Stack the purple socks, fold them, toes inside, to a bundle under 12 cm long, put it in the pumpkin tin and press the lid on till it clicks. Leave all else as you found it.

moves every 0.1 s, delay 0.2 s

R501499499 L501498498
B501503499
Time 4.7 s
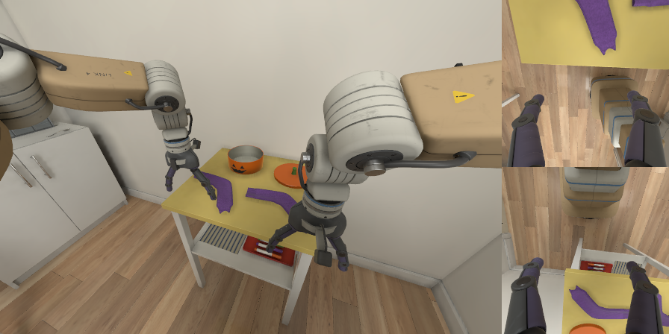C533 R529587300500600500403500525126t500426646i500574647e574503271 L455586349500600500597500475126t500575646i500426647e421505306 E515533

B505509498
B510518496
B515527494
R498499500 B519536492
B524544490
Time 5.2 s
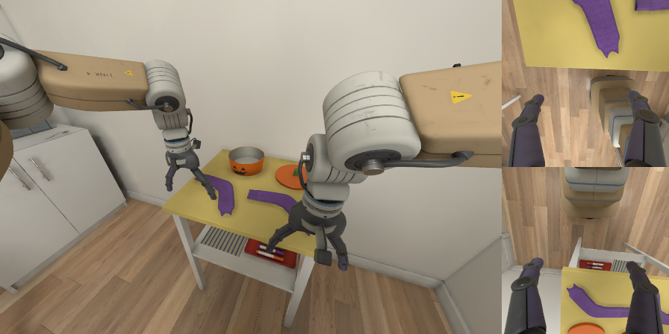C533 R529587301500600500403500525126t500426646i500574647e573503271 L455586349500600500597500475126t500575646i500426647e421505307 E515533

L498499499 B527550488
B530555487
B532559487
B532560487
L501498498 B533561486
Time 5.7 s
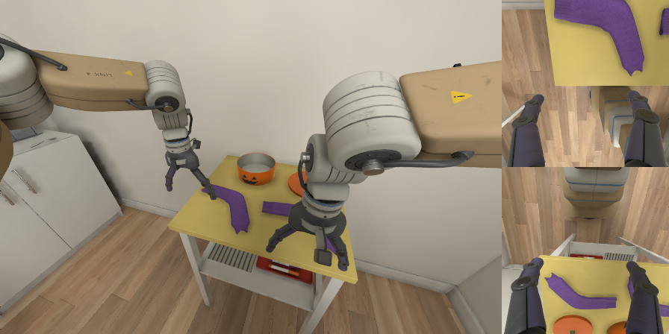C533 R529587300500600500403500525126t500426646i500574647e574503271 L455586349500600500597500475126t500575646i500426647e422505306 E515533

B533560486
B532558486
B529553488
B527549489
B523542491
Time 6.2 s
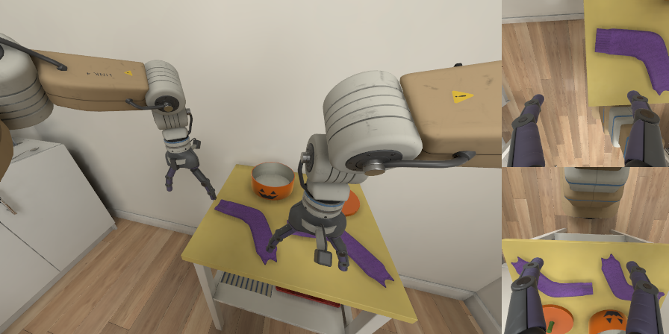C533 R530587300500600500403500525126t500426646i500574647e574503271 L455586349500600500597500475126t500575646i500426647e422505306 E515533

B519535492
B513525494
B509517496
B504508498
hold
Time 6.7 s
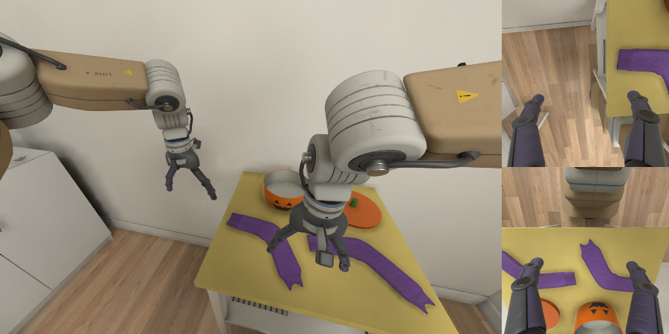C534 R530587300500600500403500525126t500426646i500574647e576503270 L455586348500600500597500475126t500575646i500426647e423505305 E515533

hold
hold
hold
hold
hold
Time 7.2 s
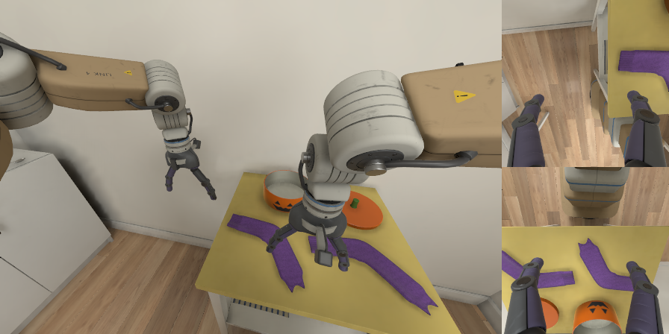C533 R529587300500600500403500525126t500426646i500574647e574503271 L455586349500600500597500475126t500575646i500426647e421505306 E515533

hold
E493506
E474522
E451542
E439552
E450543
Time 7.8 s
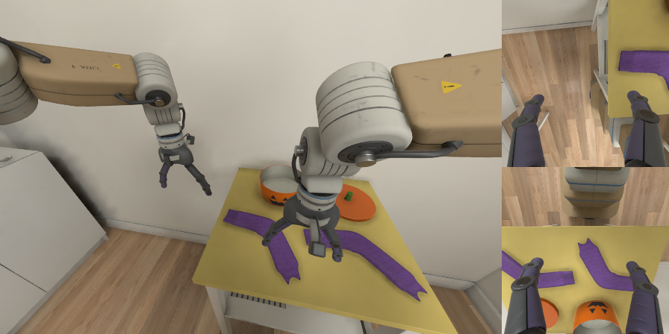C536 R525586302500600500402500520126t500426646i500574647e571502275 L449585347500600500598500480126t500575646i500426647e417504302 E512536

hold
hold
hold
hold
hold
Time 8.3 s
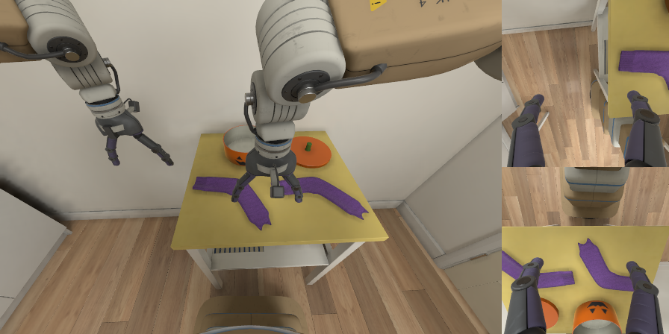C546 R510582307500600500400500499126t500426646i500574647e560498290 L426581335500600500600500500126t500575646i500426647e404500286 E500546

hold
R500500499500493500500t500502500i500498500 L504500499501500500500t500498500i500502500
R500502498500484500500t500512500i500488500 L508502499502501500500t500488500i500512500
R499503498500477500500 L511504498503501500500t500488500i500512500
R499504498500473499500t500510499i500489499 L512505498504502499500t500490500i500511500
R498505498500469499500t500507499i500490499 L514506498505502499500t500493500i500511500
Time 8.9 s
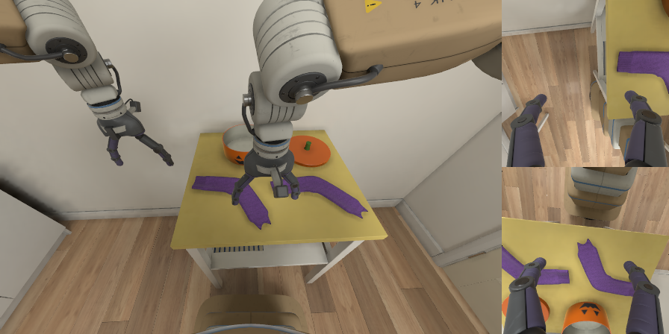C546 R510583307500600500401500484117t500433647i500566647e560498290 L428582336500600502600500500117t500567647i500433647e404500286 E500546

R498506498500465499500t500506500i500489500 L516507498505502499500t500494500i500511500
R498506498500463499500t500506500i500488500 L517507498505502499500t500495500i500511500
R498506497500462499500t500506500i500487500e491496495 L518508498505502499500t500494500i500511500
R498506497500461499500t500507500i500488500e491495494 L517508498505502499500t500493500i500511500
R498506497500462499500t500508500i500488500 L517507498505502499500t500492500i500511500
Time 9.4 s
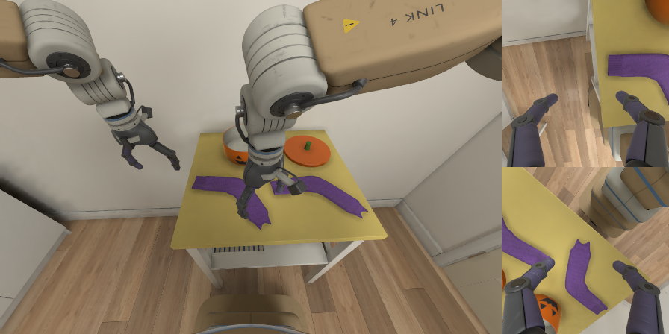C546 R508587306503600500434502425085t500446646i500547647e555497288 L436587336502599511600499496087t500555646i500451647e402503286 E500546

R498506498500463499500t500508500i500488500 L517507498505502499500t500492500i500512500
R498505498501463500500t500508500i500488500 L517507499506503499500t500492500i500512500
R498505498501462500500t500508500i500489500 L517508499506503498500t500492500i500512500
R498506497501462499500t500509500i500495500 L517508498505502498500t500493500i500505500
R498506498501465499500t500512500i500495500 L515507498504502499500t500489500i500506500
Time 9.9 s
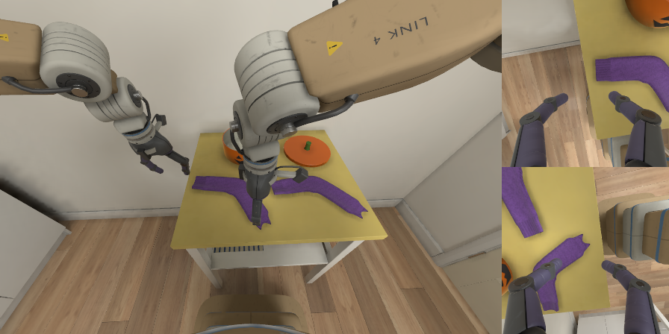C546 R506591306503600503497503400056t500458646i500530647e552495286 L445592336505598521600497491057t500542646i500468647e403505288 E500546

R498505498501468500500t500512500e494497495 L515506499504502499500t500488500
R499503498500473500500t500501500i500496499 L513505499504501499500t500495499i500502499
R499502498500478500500t500508498i500485496 L510503498503501499500t500494498i500512497
R499501499501487500500t500504499i500495499 L506501498t500496500i500501500
Rt500513497i500487496 L502500499501500500500t500492499i500510498
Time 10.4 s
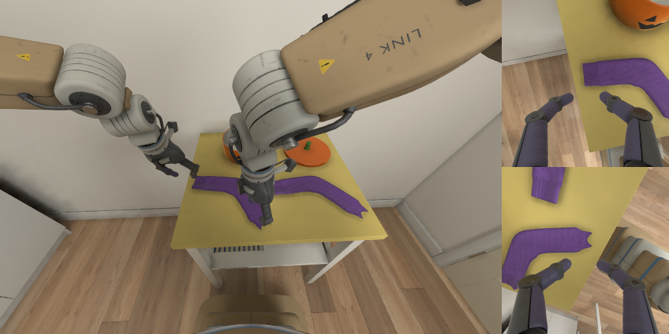C546 R505593305502600505546503411039t500469646i500525646e550494284 L451595336507596527599496489040t500531646i500474647e404507290 E500546

R501499499500500501500t500501501i500508502 Lt500498501i500496501
Li500496501
L501498499
hold
hold
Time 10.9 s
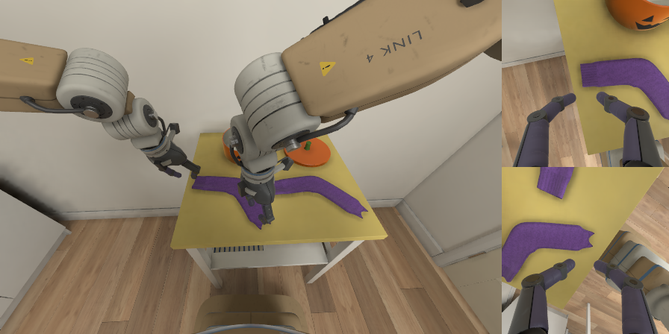C546 R505594305501600506552504415032t500475646i500524646e550493284 L452596336507596528599496488033t500526646i500476647e405507290 E500546

R501498498 L501497498
R502497498
hold
hold
L501498499
hold
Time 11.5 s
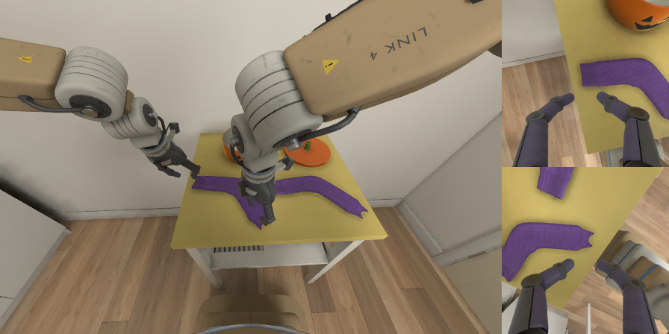C546 R505593305501600506552504415034t500475646i500525646e550493284 L452595335507596528599496488034t500526646i500475647e405507290 E500546

R502505500 L502503502
R505515503 L504513508
R508526506500501500500e502522517 L506523515500499500500
R511534509e504530522 L508530520
R510534508500501500500e505532521 L509529519500499500500
R508527505e504529517 L506524513501499500500
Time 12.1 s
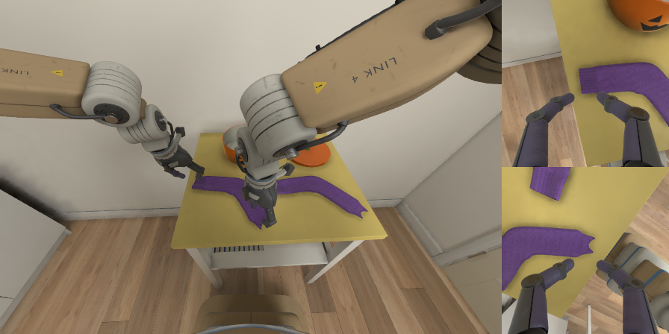C546 R508604308502600505552504414034t500475646i500525646e551501290 L454605342507596527599496489034t500526646i500475647e409513295 E500546

R505520502e502523512 L503518506
R502515500e502518509 L502514501
R501510499e501513506 L501509499
hold
L501502499
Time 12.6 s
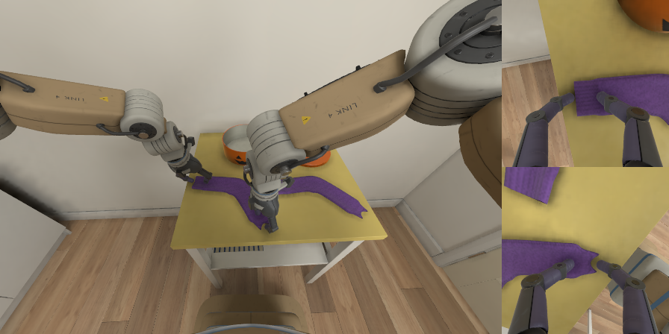C546 R510615310502600505551503414034t500474646i500525646e552512296 L455614346506596528599496490034t500526646i500475646e413520298 E500546

hold
Li500499501
R500501500t500504500i500497501 L502502499t500494500i500504501
R500501502 L503502499
R499502503t500504500 L504502499t500494500
R499502503t500504500 L505502499t500494500
R498502503t500504500 L506502498t500494500i500505500
